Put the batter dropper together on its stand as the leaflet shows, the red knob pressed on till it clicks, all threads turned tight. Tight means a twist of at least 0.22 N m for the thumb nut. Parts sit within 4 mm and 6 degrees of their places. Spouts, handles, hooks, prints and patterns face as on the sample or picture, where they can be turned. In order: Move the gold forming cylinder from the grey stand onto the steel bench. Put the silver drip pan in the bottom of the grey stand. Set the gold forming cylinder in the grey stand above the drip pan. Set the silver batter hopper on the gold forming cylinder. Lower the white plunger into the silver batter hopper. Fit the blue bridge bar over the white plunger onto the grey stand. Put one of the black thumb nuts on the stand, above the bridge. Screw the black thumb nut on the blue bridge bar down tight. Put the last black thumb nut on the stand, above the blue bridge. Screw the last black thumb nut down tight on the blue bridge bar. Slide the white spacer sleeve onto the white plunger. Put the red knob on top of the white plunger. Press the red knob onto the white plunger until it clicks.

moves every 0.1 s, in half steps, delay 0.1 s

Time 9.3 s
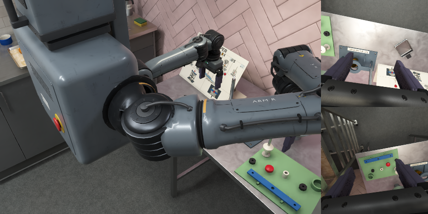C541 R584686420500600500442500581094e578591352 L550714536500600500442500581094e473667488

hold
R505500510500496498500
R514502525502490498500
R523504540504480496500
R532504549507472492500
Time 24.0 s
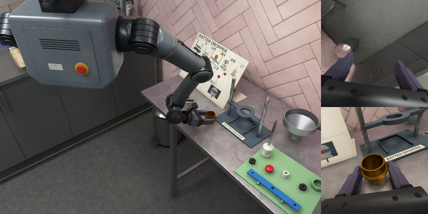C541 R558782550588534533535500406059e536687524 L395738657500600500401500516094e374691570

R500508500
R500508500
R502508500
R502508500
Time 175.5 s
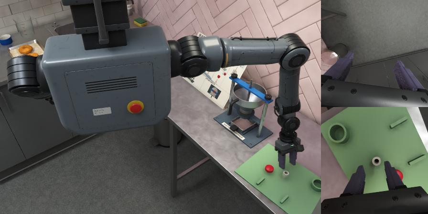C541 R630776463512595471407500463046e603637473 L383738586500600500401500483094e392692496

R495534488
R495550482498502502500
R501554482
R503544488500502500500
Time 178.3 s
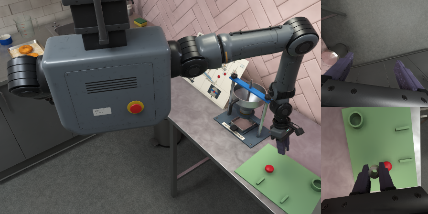C541 R624756473522595478430500429023e603618466 L383738586500600500401500483094e392692496

R471430564500464500500
R471432566498464500500
R471434568498464500500
R470436570500464500500
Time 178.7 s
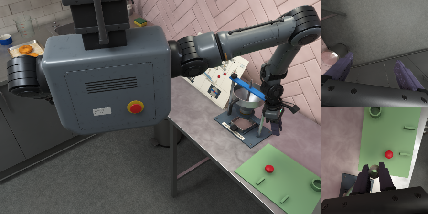C541 R617741487527595484452499412023e601608463 L383738586500600500401500483094e392692496

R470438572500464500500
R472440574500464500500
R472442576500464500500
R472444576500464500500
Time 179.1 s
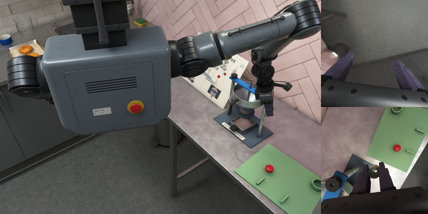C541 R611727503531595493478500402023e600604462 L383738586500600500401500483094e392692496

R472446578500464500500
R471448582500464502500
R473452584500464502500e505522514
R475458586500464500500e509532519
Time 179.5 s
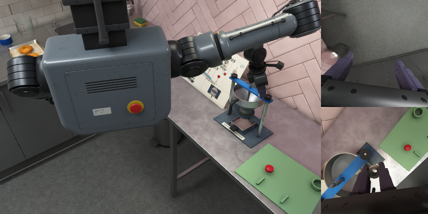C541 R605716521531595501506499400023e600605464 L383738586500600500401500483094e392692496

R479466591500464500500
R483478591500466500500
R488500575500472500500
R496516552502480498500
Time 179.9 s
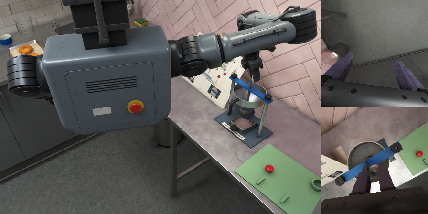C541 R601711540529595508530499405023e602616471 L383738586500600500401500483094e392691496

R500514526502488498500
R501506508
hold
hold
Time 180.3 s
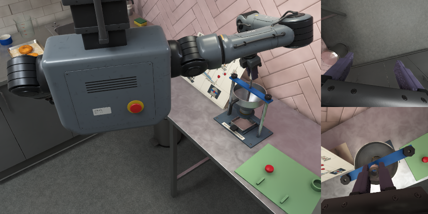C541 R601713543529595511535500406023e602618472 L383738586500600500401500483094e392691496

hold
R500502500
R500504500500500502500
R500508500
R500510500
R500510498
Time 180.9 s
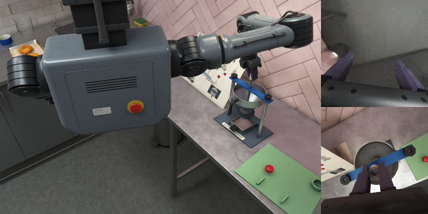C541 R601714543529595511535500406023e602619473 L383738586500600500401500483094e392691496

R500510498
R502510500
R500510502
R500510500
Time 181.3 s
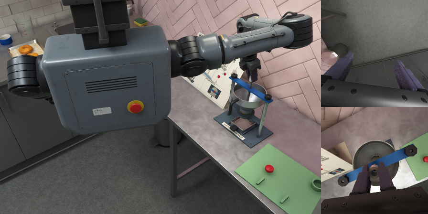C541 R601717543529595510535500406023e602620473 L383738586500600500401500483094e392691496

R500510500
R500508500
R500508500
R500506500
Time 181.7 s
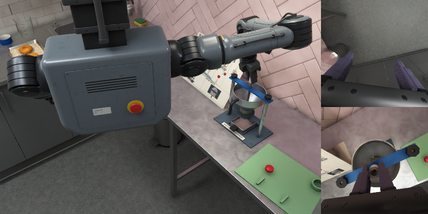C541 R601719543529595511535500406023e602621474 L383738586500600500401500483094e392691496

hold
hold
R500510500
R500520500
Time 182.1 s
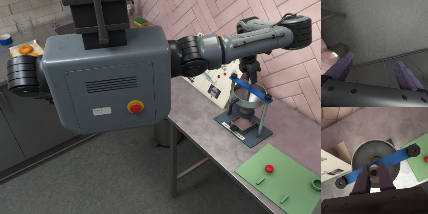C541 R601719543529595511535500406023e602621474 L383738586500600500401500483094e392691496

R500528500
R500532500
R500526500
R500516500500500500518
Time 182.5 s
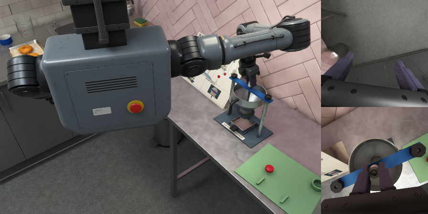C541 R601726543529595510535500406023e602624475 L383738586500600500401500483094e392691496

R500508500
hold
hold
hold
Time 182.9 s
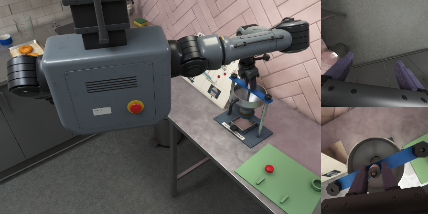C541 R601727543529595510535500406041e602625476 L383738586500600500401500483094e392691496

hold
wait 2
R494476498
R485456491500500500519
R466454473500498502500
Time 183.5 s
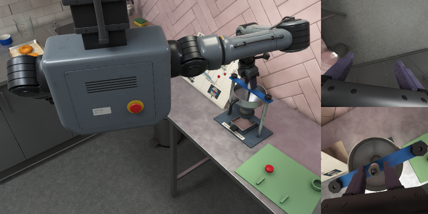C541 R599722542529595511535500406041e602622474 L383738586500600500401500483094e392691496

R450466450500496504500
R458496428498496506500
R477526416495494508500
R495546411495492510500
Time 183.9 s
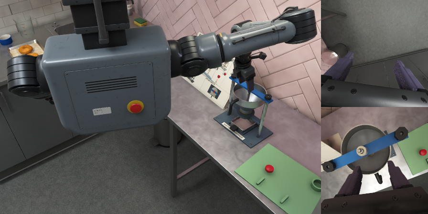C541 R591721528525596510539500408060e601610468 L383738586500600500401500483094e392691496

R511552415497492510500
R521554417497492508500
R524556420495492508500
R528558424495492510500
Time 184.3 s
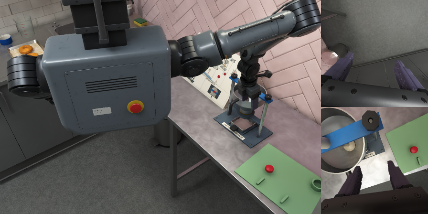C541 R595733510518598508544500410060e600603464 L383738586500600500401500483094e392691496

R532560426495494510500
R534562426497494508500
R532564430497492508500
R531566432495492508500
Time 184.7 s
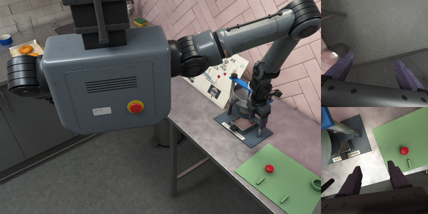C541 R602747494511599506549500413060e600606465 L383738586500600500401500483094e392691496

R533568432495492508500
R533570434495492508500
R531570436495492508500
R529572438495494508500
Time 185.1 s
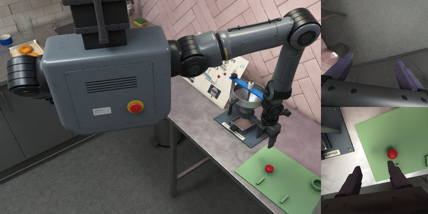C541 R609762479505600503554500416060e603617468 L383738586500600500401500483094e392691496

R529570440496494506500
R524560452496494504500
R519544465498496504500
R509524483
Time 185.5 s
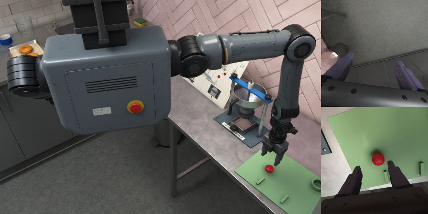C541 R614775469500600500558500418060e603630470 L383738586500600500401500483094e392691496

hold
hold
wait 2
R500500500
R500510500
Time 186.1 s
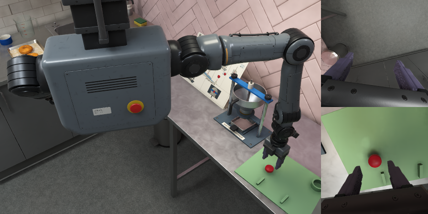C541 R614776468500600500558500418060e603631470 L383738586500600500401500483094e392691496

R502526498
R500544498498498500500
R498556498
R498552500500500500500
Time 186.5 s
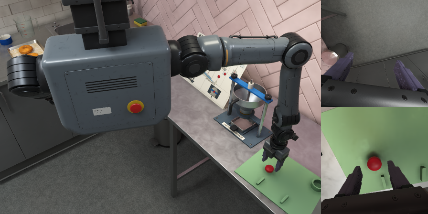C541 R615783468500600500558500419060e603640471 L383738586500600500401500483094e392691496

R500536500
R502520500
hold
hold
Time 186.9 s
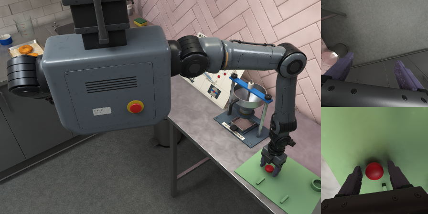C541 R614790467500600500558500419060e602646472 L383738586500600500401500483094e392691496

R500500500500500500460
R500500500500500500460
R500500500500500500460
R500500500500500500460
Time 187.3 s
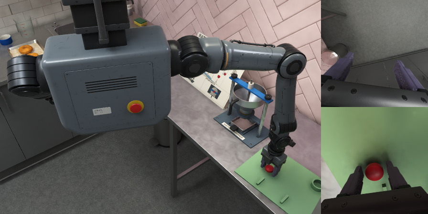C541 R614790467500600500558500419040e602646472 L383738586500600500401500483094e392691496

R500500500500500500460
hold
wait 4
R500484500
R500468504
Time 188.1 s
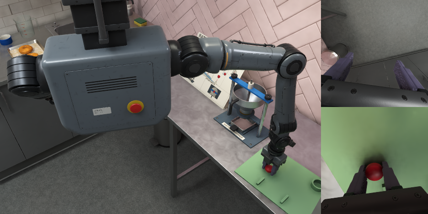C541 R614789467500600500558500419037e602644472 L383738586500600500401500483094e392691496

R496448520
R487434537500498500500
R480424553500494500500
R477420562500490502500
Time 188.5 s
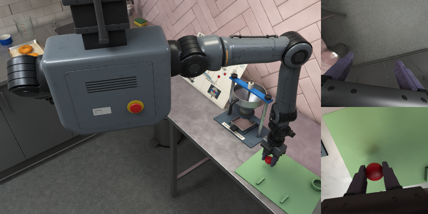C541 R612775475501600500560500420037e603630471 L383738586500600500401500483094e392691496

R477418566500490502500e500430478
R477418568500490500500e496434480
R475420568500490500500e493444483
R475422566498488502500
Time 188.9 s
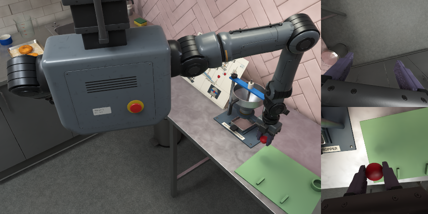C541 R607757489500600500566500425037e602615467 L383738586500600500401500483094e392692496

R478420571500488502500
R478422571500490500500
R478422571500490500500
R478422571500488500500
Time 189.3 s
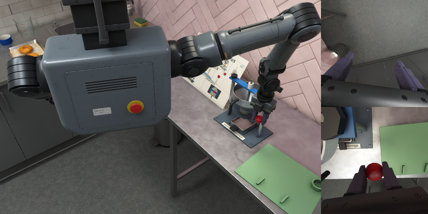C541 R602740505500600500572500431037e601606464 L383738586500600500401500483094e392692496

R482424573500488500500
R484424573498490500500
R484426575
R488428579500498500500
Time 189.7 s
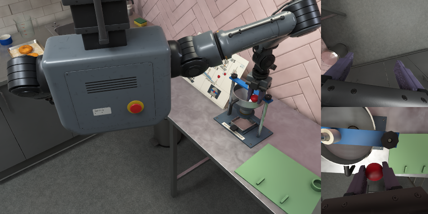C541 R598723521500600500577499436037e600604465 L383738586500600500401500483094e392692496

R495436586
R505448587e509550535
R512478575
R518502556
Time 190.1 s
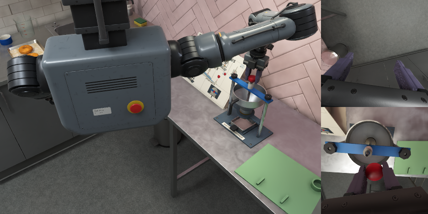C541 R599712539500600500577500436037e601613472 L383738586500600500401500483094e392692496

R512510529
hold
hold
hold
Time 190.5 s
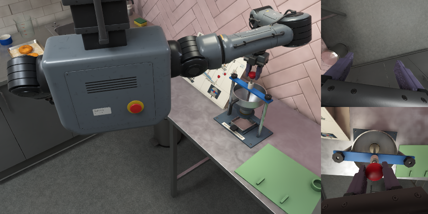C541 R600713543500600500577500436037e602618474 L383738586500600500401500483094e392692496

R502502500
R502506500
R500510500
R500510500
R500510500
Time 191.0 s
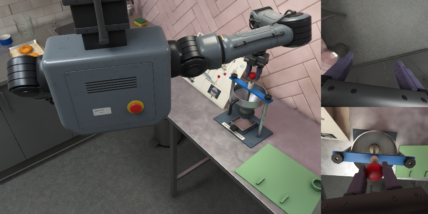C541 R600715543500600500577500436037e602619475 L383738586500600500401500483094e392692496

R500510500
R500512498
R500512498
R500512500
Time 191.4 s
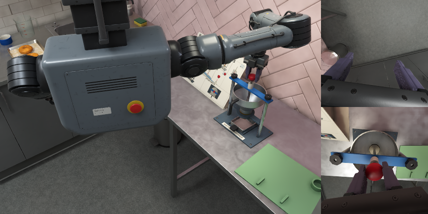C541 R600717543500600500577500436037e602620475 L383738586500600500401500483094e392692496

R500510502
R500510500
R500516498
R500520498
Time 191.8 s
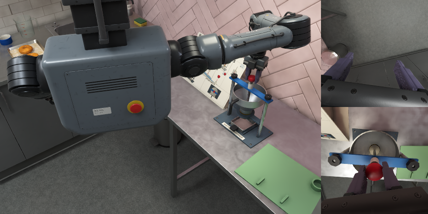C541 R600718543500600500577500436037e602620475 L383738586500600500401500483094e392691496

R500524498
R500530498
R500534498
R498502498500500500500
